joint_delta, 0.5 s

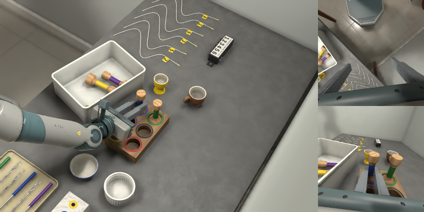R joints 20 62 -57 66 16 32 -136, 633 -515 62, 82 46 -34, 50 -87 0, 17. L joints 109 13 -117 97 107 -67 76, 585 6 321, 0 0 -100, 0 100 0, 128. Torso joints 867. Camera 271 -1283 1182, 30 53 -80, 92 -38 9

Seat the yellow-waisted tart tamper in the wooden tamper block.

R497507502509502497500524
